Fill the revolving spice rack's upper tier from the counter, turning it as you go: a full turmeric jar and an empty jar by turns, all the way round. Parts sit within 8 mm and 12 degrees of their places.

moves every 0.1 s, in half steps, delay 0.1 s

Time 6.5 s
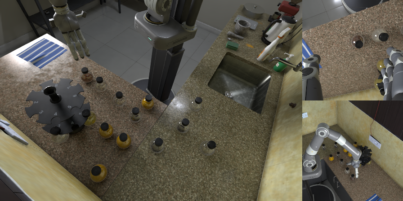C556 R420646426500600500558500418152t500408676i530590678m500590678r470590678e493515448

hold
Ri500503499r500503499
Ri500513494r500513494
Ri500521490r500521490
Ri500528482r500528482
Ri500521485r500521485
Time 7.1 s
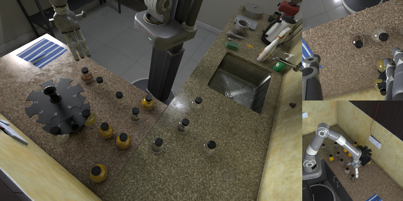C556 R420646426500600500558500418152t500408676i530611668m500590678r470611668e493515448

Ri500512490r500512490
hold
Ri500508494r500508494
Rt500501500i500507494m500499500r500507494
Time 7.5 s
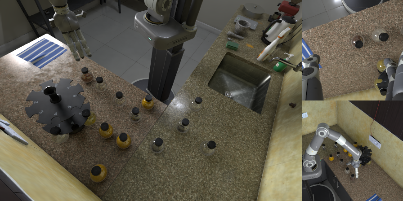C556 R420646426500600500558500418152t500407676i530618663m500590678r470618663e493515448

R508498488500504500500t500509500m500491500
R518496468500510500500t500512500m500488500
R536494444501514502500t500511500m500489500
R557490422501518502500t500509499m500490499
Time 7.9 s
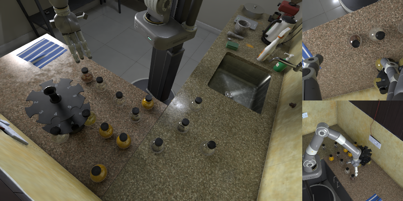C556 R424646419500600500552500415137t500418676i530624657m500579679r470624657e496514446

R571488409498520501500t500508499m500489499
R577488407498522501500t500507500m500489500
R577492407500520500500t500507500m500488500
R577494402500520500500t500507500m500488500
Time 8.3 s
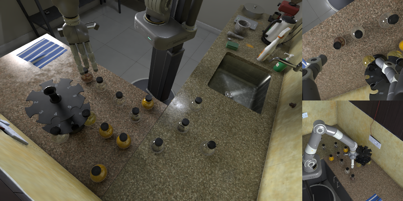C556 R440643398498600500537501407117t500426676i530625657m500566678r470625657e504513443

R575498398498522501500t500508500m500495500
R571506400498524501500t500508500m500495500e527510457
R564516399498528501500t500508500
R557526393498530501500t500509500
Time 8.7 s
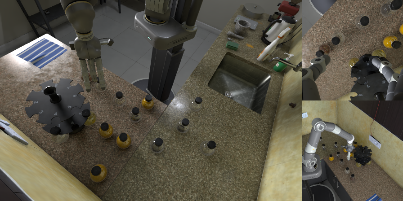C556 R456645375497600500519501402101t500434676i530625657m500558678r470625657e510515433

R547536394498532501500t500506500i500499501m500486499r500499501
R539546395498536501500t500501500i500500499m500499500r500500499
R529554397498540501500t500502500
R520560397498542501500
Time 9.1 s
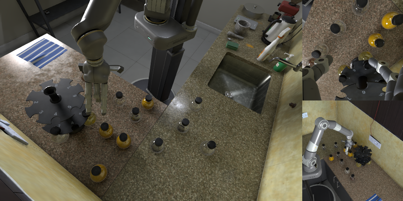C556 R465653354497600501495501400090t500439676i530623658m500552678r470623658e512522420

R510562404498542501500i500505496r500505496
R503562409498544501500i500505496r500505496e511578421
R500552426496536502500m500501500
R498538446496526502500
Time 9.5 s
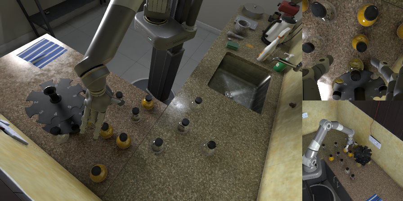C556 R468667333497600503462502407093t500440676i530624658m500556678r470624658e514538401

R496520471498516501500
R496508491
hold
hold
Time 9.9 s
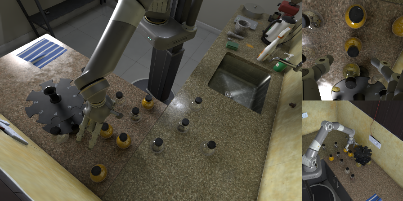C556 R468671327497600503453501411093t500440676i530625657m500557678r470625657e515546394

hold
hold
hold
R498498501
hold
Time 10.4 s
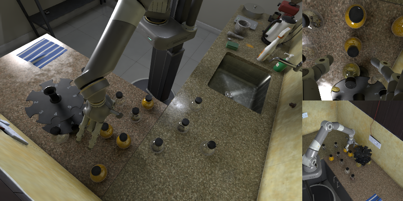C556 R467671328497600502454501411093t500440676i530625657m500557678r470625657e515546395

hold
R499506503m500499500
R498532501t500509500m500491500
R497558499t500511500m500488500
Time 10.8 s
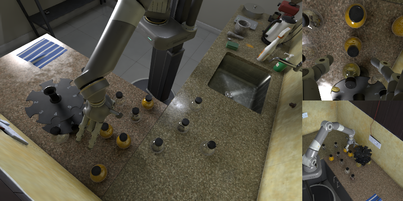C556 R467673328497600502454501411090t500441676i530625657m500555678r470625657e514548394

R497560499t500511500m500488500
R500546500t500510500m500488500
R501530502498500501500t500511500m500488500
R498518501t500511500m500488500
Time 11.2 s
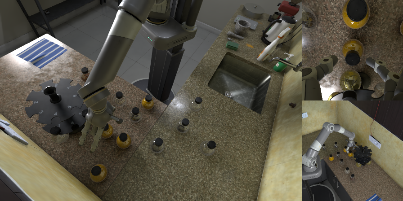C556 R467684328497600503454501411067t500452676i530625657m500542678r470625657e512553391

R500508500t500512500m500488500
R500502500t500513500m500488500
Rt500513500m500495500
Rt500506500m500495500
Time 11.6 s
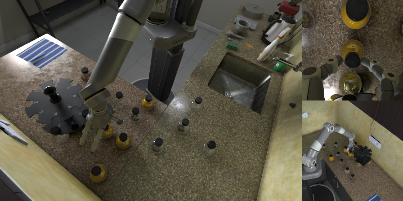C556 R467685328496600502454500411037t500467677i530625657m500528678r470625657e512554390

Rt500502499m500498499
R500496500t500505498i500498502m500488497r500498502
R501478502t500511496i500494505m500480493r500494505
R504454505500502500500t500515495i500493506m500476491r500493506
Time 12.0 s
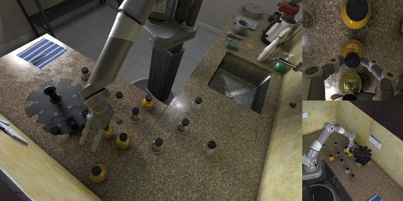C556 R467684328496600502454500411034t500469676i530623658m500526678r470623658e512553391

R517426519500510500500i500492506r500492506
R532410536500516500500i500492506m500477492r500492506
R544406548500522500500t500515496i500492506r500492506
R548408559502526499500i500492505r500492505e553426560
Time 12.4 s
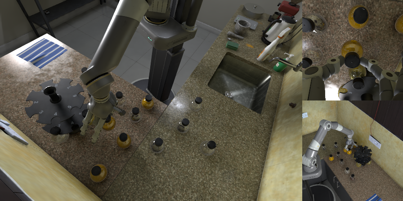C556 R472668333496600501446499416033t500469676i530615665m500526678r470615665e517542397

R545410565502526499500i500492505r500492505
R535412568502526499500i500492505r500492505
R511420574502530499500i500492505r500492505
R483430575502534499500i500492505r500492505
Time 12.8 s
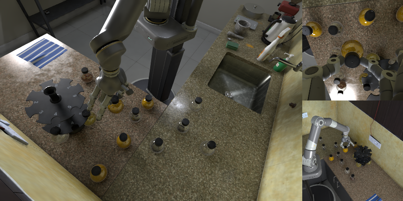C556 R480648348497600502430499429033t500470676i530606671m500526678r470606671e526526413

R457448576504536498500
R439466573504538498500
R424486569502540499500
R417498564502540499500
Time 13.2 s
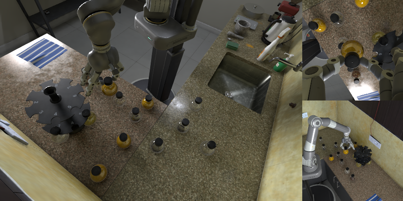C556 R470638364498600503412500452033t500470676i530599675m500526678r470599675e526517426

R413510554503540501500e477512482
R410520544503540501500e473522468
R411526531500538500500e464530459
R413526517500534500500e460534454
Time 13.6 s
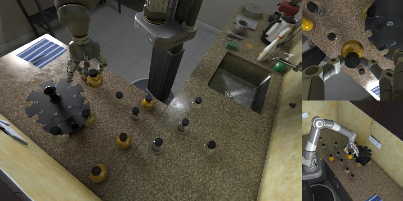C556 R448642376500600504401501485033t500470676i530599675m500526678r470599675e517521420

R434522505501526502500e466530463
R458514499501518502500
R481504497
R496500500498502501500
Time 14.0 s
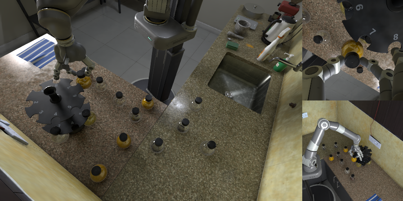C556 R437646376501600505400501499033t500470676i530599675m500526678r470599675e511526414

R500498500
hold
hold
hold
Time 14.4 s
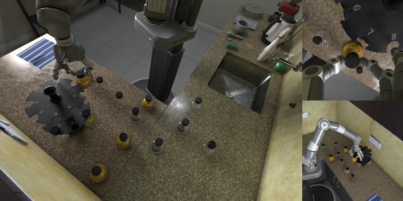C556 R437646376500600504400500499033t500470676i530599675m500526678r470599675e511526415

R503500501
hold
R502498499
hold
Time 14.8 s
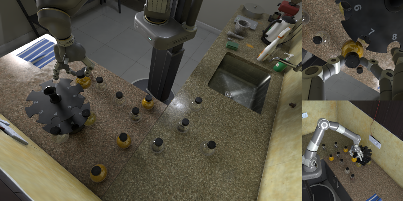C556 R437646376500600504400500499033t500470676i530599675m500526678r470599675e511526415

hold
hold
R492500486
R483500472
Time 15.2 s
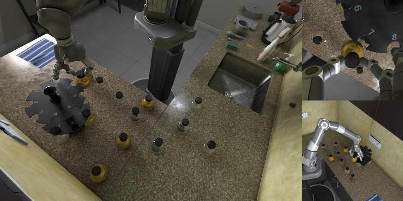C556 R437646376500600504400500499033t500470676i530599675m500526678r470599675e511526415

R479500463
R480500465
R481498471
R486498478
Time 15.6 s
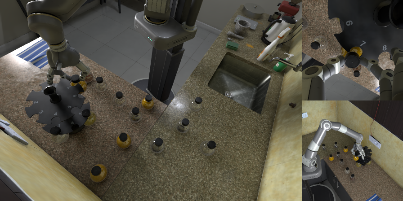C556 R433646368501600504400501499033t500470676i530599675m500526678r470599675e508530410

R491500484
R498500490500504500500
R507498490498516501500
R515498489499526503500
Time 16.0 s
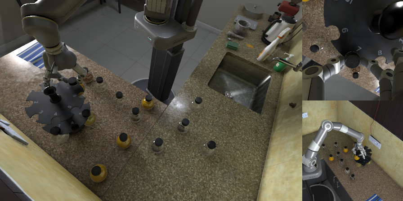C556 R432646364501600504400500505033t500470676i530599675m500526678r470599675e507533408

R522500486501530502500
R528500479500532500500
R527500473500534500500
R523500472500532500500
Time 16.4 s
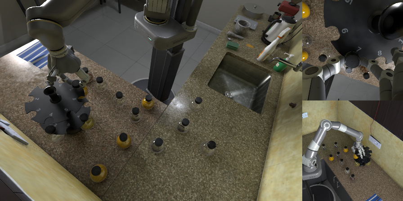C556 R437646360501600504404500530033t500470676i530599675m500526678r470599675e512534405

R518500477500532500500
R512500482500530500500
R505500491499518498500e510512487
R501498497e506506493
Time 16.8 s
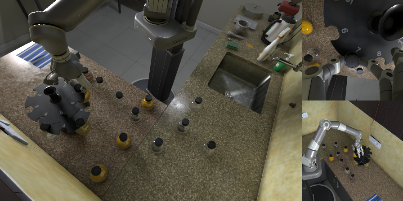C556 R440646356502600504412500548033t500470676i530599675m500526678r470599675e515537402

R500498500500500500500e502500499
Re499498503
hold
hold
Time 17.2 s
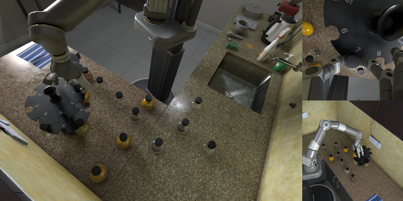C556 R440646356502600504413500548033t500470676i530599675m500526678r470599675e515537401

R500502500t500507498m500488496
Rt500501500m500499500
R500502500t500498500m500501500
Rt500497500m500502500
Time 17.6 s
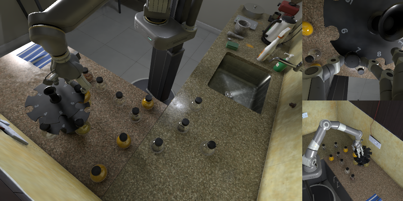C556 R440646356502600504412500548036t500468676i530599675m500528678r470599675e515537401

Rt500496500m500503500
R501494502t500492500i500507496m500509500r500507496
R501480502t500485500i500515491m500516500r500515491
R501466502t500478500i500520487m500523500r500520487
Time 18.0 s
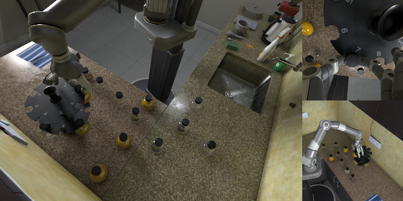C556 R440644356502600504412500548051t500461676i530604672m500536678r470604672e516537402

R500466504t500480500i500518487m500521500r500518487
R500474511498498501500i500510492r500510492
R508488532498490501500i500506495r500506495
R512498556496482502500i500505496r500505496
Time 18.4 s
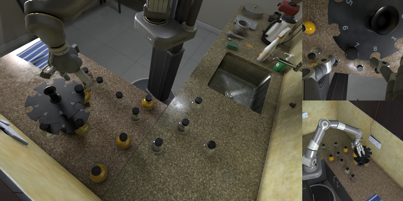C556 R440639358502600503412500547088t500443676i530619662m500555679r470619662e516534405

R513512578493474503500
R514528590491468504500r500504497
R514542590490466502500t500499500i500503497r500503497
R512552585490464502500r500502498
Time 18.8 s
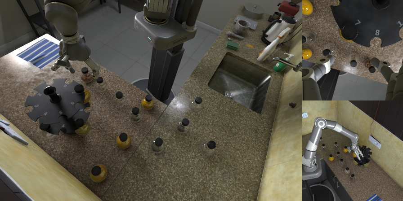C556 R443643375499600497404500527091t500442676i530622659m500556678r470623659e518523417

R506560578490464502500i500503497
R506564572489462500500
R508564567488462499500i500504496
R507564560490462498500
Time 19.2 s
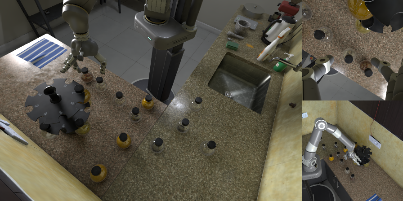C556 R446659394501599487400500494092t500441676i530622660m500556678r470625657e507518428

R508560551491462500500e445510509
R507556545493464499500
R507544534495472498500
R504528523495482498500
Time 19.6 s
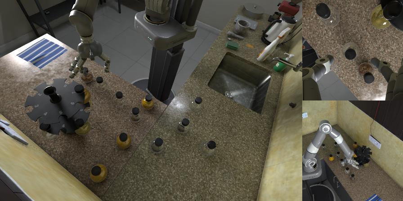C556 R447670403506598483405500470092t500441676i530622659m500556678r470625657e498520430

R502514510497490499500
R501504502
hold
hold
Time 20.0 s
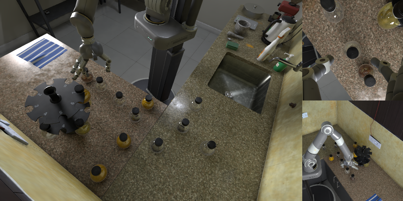C556 R447673405507598481407500463092t500441676i530622659m500556678r470625657e493522431

R501520497t500503500i500503497m500496500
R501542493t500511500m500489500
R500548491m500489500
R503542492t500511500m500488500
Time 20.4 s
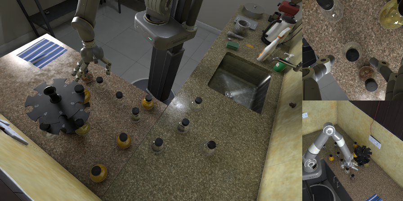C556 R448681403508598482407501464077t500448676i530621660m500548678r470625657e488526427

R505528496t500511500m500488500
R503516497t500511500m500488500
R499508498t500512500m500487500
Rt500512500m500487500
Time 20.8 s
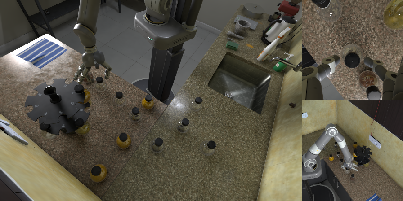C556 R448685402507598482407500464052t500460676i530621660m500535679r470625657e485528426

Rt500513500m500494500
Rt500506499m500494499
Rt500506499
R500496500t500503499i500503497m500492498r500499501
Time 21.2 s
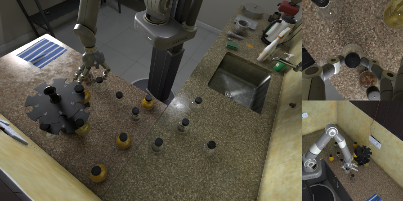C556 R448685403507598482407500464037t500469676i530621660m500529678r470625657e485528426

R500482500t500508497i500499500m500485495r500494505
R497462499500502500500t500514496i500496503m500477492r500493506
R485444491500510500500t500515495i500494505m500477492r500493506
R472434482500518500500i500495504r500492506
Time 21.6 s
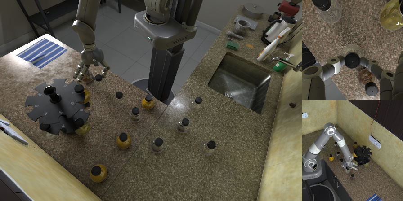C556 R446677402507598481406500467033t500470676i530614666m500526678r470619662e490524428

R458424470500524500500i500496503r500492506
R450418466500526500500i500496502r500492506
R446416463502526499500i500496502r500492505
R448420457502524499500i500498501r500492505e529496491
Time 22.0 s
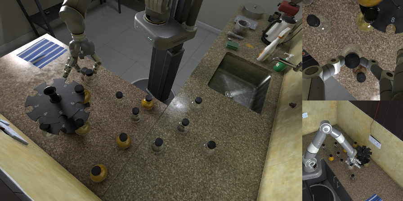C556 R436659395503598480401500486033t500470675i530608670m500526678r470610669e499520429

R455430448500520500500i500494504e524502485
R465442441500514500500i500492504r500493504
R479462448i500494503
R489482461
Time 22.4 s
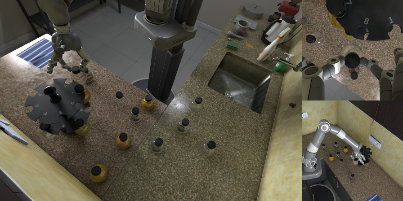C556 R428646383501598481400501497033t500470675i530601674m500526678r470602674e502521426

R496494477i500496502r500497501
hold
Ri500495502r500497501
Rr500496501
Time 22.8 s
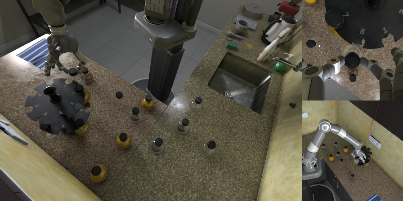C556 R428646380501598481400501497033t500470675i530598675m500526678r470598675e502522425

R499500498i500497501
R496500486
R491500475
R489500466
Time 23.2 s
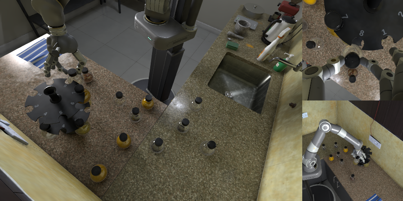C556 R427646378501598480400501497033t500470675i530595676m500526678r470594676e502522424

R489500461
R492500467
R492500473
R494500483
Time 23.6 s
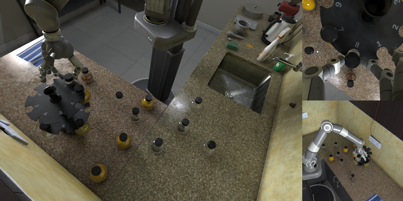C556 R425646370501598481400501497033t500470675i530595676m500526678r470594676e501526419

R499500492498502501500
R506498495498514501500
R515498495498528501500
R523498492501534502500
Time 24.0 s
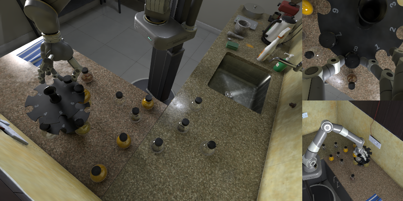C556 R426646368499598480400500508033t500470675i530595676m500526678r470594676e503526418

R528500490501534502500
R531500486500534500500
R533500481500534500500
R535500476500534500500
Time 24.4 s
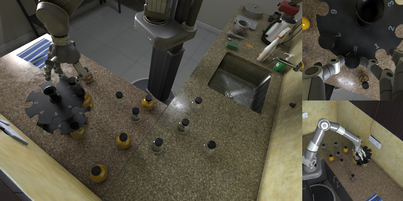C556 R432645365494598481405500531033t500470675i530595676m500526678r470595676e509525417

R535500471500534500500
R532500468500534500500
R528500465500532500500e547518468
R525500463500532500500e546524466
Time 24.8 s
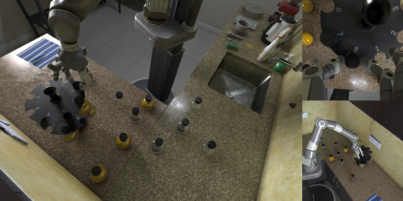C556 R440645358489598483418500558033t500470675i530595676m500526678r470595676e522527411

R523502459500534500500e541526469
R517500460500534500500e534528469
R510500465500534500500
R507500466500534500500
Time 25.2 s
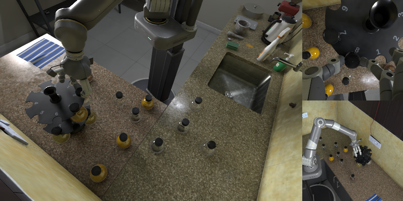C556 R444646349485598487437500577033t500470675i530595676m500526678r470595676e530534404

R506500469500534500500
R503500477501534502500
R502502484501530502500
R500502491500518500500
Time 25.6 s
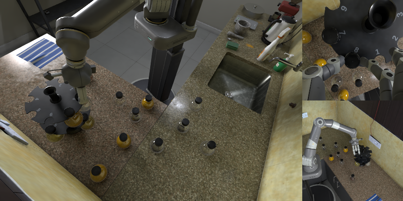C556 R444646344482598492459499591033t500470675i530595676m500526678r470595676e535541398

R499500498
hold
hold
hold
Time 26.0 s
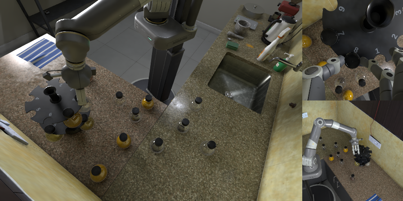C556 R444646344482598493461500592033t500470675i530595676m500526678r470595676e535541397

hold
R500500500t500512497m500481494
R500502500t500505499m500492498
Rt500499500m500501500
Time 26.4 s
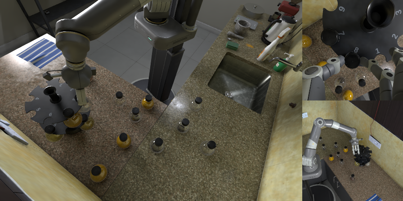C556 R444646343482598493461500592033t500470676i530595676m500526678r470595676e535541397

Rt500498500m500502500
Rt500497500m500503500
R500494500t500496500m500503500
R500478500t500489500i500512494m500511500r500512494
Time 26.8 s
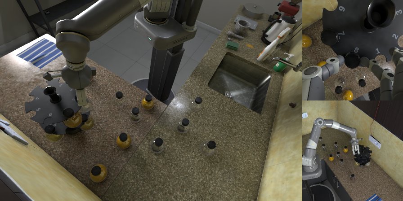C556 R444646343482598493461500592040t500467676i530595676m500530678r470595676e535541397

R501464502t500482500i500517491m500518500r500520489
R506466504500498500500t500476500i500517490m500525500r500518490
R516474502500496500500i500516489r500518488
R542484496500488500500i500514489
